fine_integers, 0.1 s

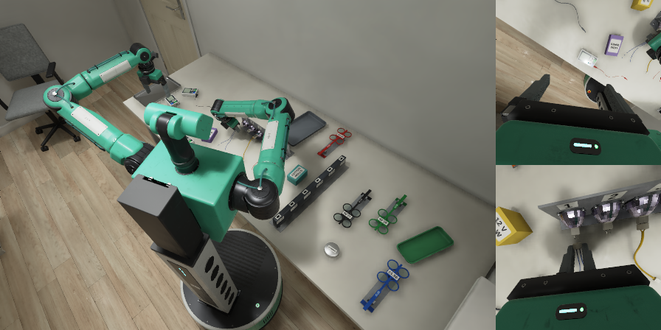R 597 157 45, 31 -13 -94, -40 -92 0, 16. L 462 466 331, 0 0 -100, 0 -100 0, 110. Camera -369 -512 1170, 52 35 -78, 41 -90 -13
59722,15655,4466,29696,-6158,5181,1571,46248,46624,33144,31397,42,-4,11000

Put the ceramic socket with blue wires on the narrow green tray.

59462,15708,5750,29691,-6164,5188,31,46216,46646,33155,31397,41,4,11000
